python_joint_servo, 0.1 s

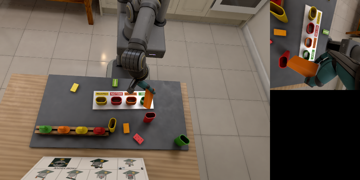R joints -24 26 -36 85 33 85 112, 501 57 164, 30 71 -63, -58 -39 -71, 28, tips 12 11 104, 13 64 105, 5 38 53. Torso joints 495. Base. Camera 805 -59 782, -44 8 -90, -2 100 10
arm.servo_j([-0.411, 0.461, -0.630, 1.484, 0.578, 1.491, 1.950])
arm.gripper.move(0.028)
arm.move_thumb(0.012, 0.011, 0.104)
arm.move_index(0.013, 0.064, 0.105)
arm.move_middle(0.005, 0.038, 0.053)
torso.move(0.495)
base.move(0.000, 0.000, 0.000)

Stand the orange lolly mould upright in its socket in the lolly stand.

arm.servo_j([-0.349, 0.456, -0.652, 1.543, 0.749, 1.530, 2.198])
arm.gripper.move(0.013)
arm.move_thumb(0.013, 0.019, 0.104)
arm.move_index(0.014, 0.058, 0.104)
arm.move_middle(0.006, 0.037, 0.053)
